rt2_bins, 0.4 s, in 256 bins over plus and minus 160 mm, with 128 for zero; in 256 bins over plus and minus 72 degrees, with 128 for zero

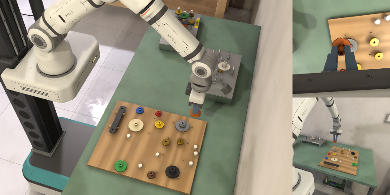R 657 -60 961, 0 0 -100, -1 -100 0, 12. Base. Camera 714 -822 1893, -20 62 -76, 95 31 0

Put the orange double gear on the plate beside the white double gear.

0 139 200 140 128 128 128 255 128 128 128
